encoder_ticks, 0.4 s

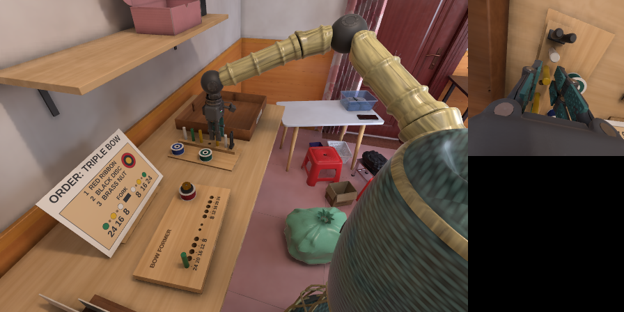R joints 117 24 55 90 -64 -70 24, 811 -66 83, 0 -1 -100, -49 87 0, 26. Torso joints 556. Base. Camera 125 431 646, 59 -51 -63, -66 -75 -2
3383,2325,2677,3071,1325,1253,2316,26,556,0,0,2048

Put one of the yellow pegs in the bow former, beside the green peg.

3382,2325,2677,3072,1325,1254,2316,0,555,0,0,2048
